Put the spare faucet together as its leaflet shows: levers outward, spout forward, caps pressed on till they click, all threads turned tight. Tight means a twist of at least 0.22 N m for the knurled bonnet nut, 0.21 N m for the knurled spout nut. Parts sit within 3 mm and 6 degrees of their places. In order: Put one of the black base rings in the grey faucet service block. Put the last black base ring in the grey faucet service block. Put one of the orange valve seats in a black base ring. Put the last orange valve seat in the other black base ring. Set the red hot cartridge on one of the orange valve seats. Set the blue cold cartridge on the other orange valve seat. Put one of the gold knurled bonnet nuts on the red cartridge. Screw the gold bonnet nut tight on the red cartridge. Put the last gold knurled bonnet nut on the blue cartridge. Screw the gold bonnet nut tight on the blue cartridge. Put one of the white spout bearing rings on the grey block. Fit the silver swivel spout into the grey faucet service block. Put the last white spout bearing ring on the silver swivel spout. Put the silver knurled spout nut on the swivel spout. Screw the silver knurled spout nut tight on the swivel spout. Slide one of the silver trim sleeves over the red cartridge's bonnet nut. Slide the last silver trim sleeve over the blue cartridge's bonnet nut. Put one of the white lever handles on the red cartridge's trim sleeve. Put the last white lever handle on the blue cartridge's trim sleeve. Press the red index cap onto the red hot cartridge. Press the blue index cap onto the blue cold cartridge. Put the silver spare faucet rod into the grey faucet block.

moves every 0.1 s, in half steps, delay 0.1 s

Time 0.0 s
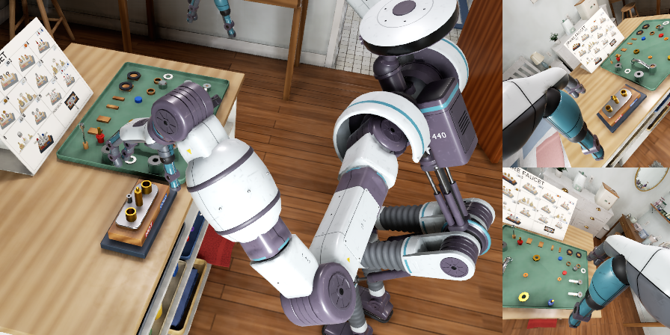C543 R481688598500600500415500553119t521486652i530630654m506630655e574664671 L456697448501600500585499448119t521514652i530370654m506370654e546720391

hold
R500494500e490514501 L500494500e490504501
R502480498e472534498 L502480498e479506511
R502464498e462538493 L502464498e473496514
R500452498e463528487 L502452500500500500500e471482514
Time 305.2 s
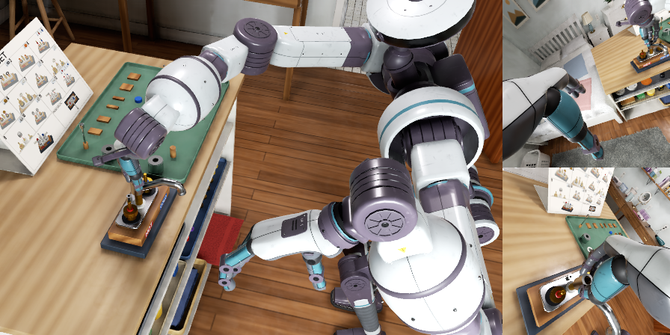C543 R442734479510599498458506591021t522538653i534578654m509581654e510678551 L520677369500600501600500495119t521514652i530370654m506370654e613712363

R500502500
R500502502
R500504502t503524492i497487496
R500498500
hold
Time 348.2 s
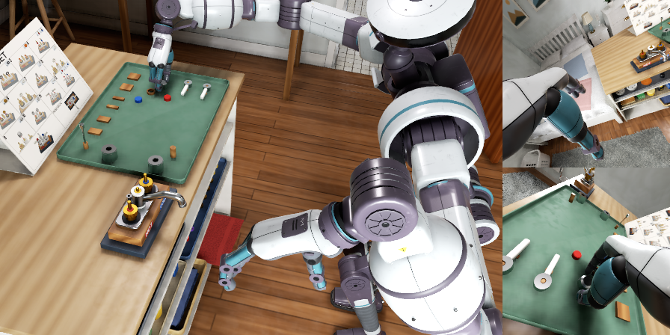C543 R437767635500600500471500404024t521527653i522589655m509554593e549715680 L520677369500600501600500495119t521514652i530370654m506370654e613712363

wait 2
R500500502502500500500t500502500i500499500
Rt500506500i500496500
hold
Rt500505500i500496500
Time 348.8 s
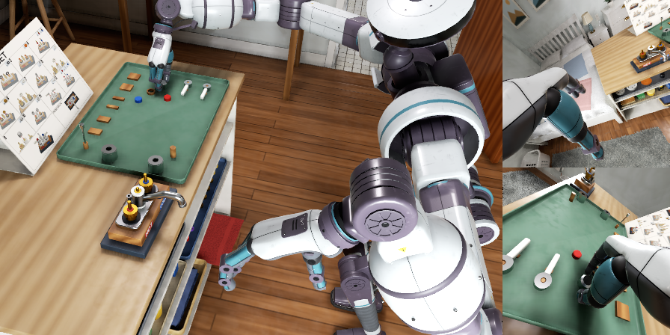C543 R437767635499600501471501404019t522531653i522587655m509554593e549715680 L520677369500600501600500495119t521514652i530370654m506370654e613712363

Rt500504500i501496500
Rt500503500i501496500
Rt500503500i501496500
Rt500504500i500496500
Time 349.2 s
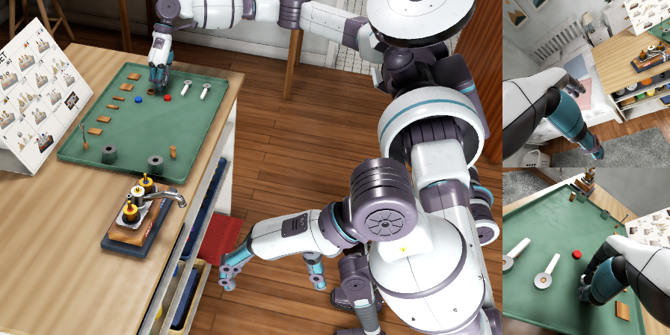C543 R437767635499600501471501404013t522535653i523583655m509554593e549715680 L520677369500600501600500495119t521514652i530370654m506370654e613712363

Rt500499500i500499500
Rt500503499i500496499m500500499
Rt500508498i501492498m500500496
Rt501512497i501489497
Rm500500496
Rt501511497m500500496
Rm500500496
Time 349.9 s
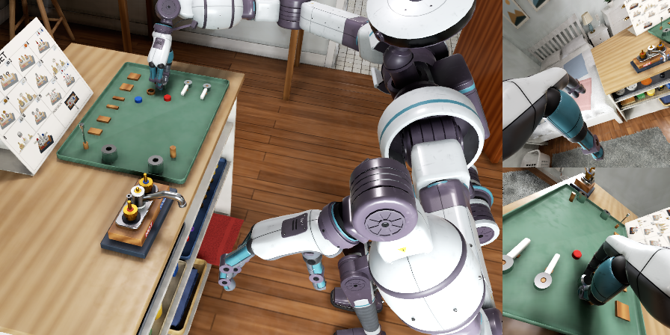C543 R437767635499600501471501404011t522537653i523581654m509555589e549715680 L520677369500600501600500495119t521514652i530370654m506370654e613712363

Ri502490498m500500496
Rm500500496
hold
Rm500500496
